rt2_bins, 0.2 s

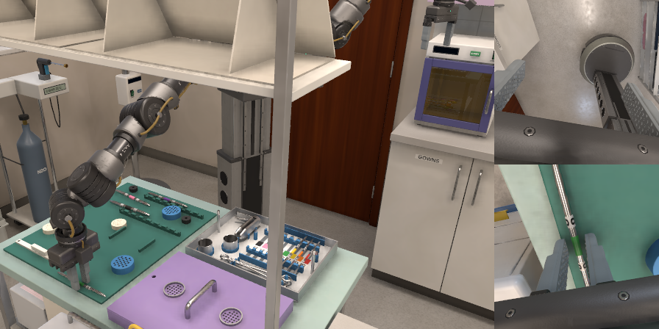R 369 -807 21, 0 0 -100, -43 90 0, 21. L 400 412 484, 0 0 -100, 0 -100 0, 110. Base. Camera 1314 -957 760, -75 50 -43, 55 83 1

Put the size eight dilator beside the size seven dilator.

0 128 128 128 128 128 128 249 128 128 128 128 128 128 0 128 128 128
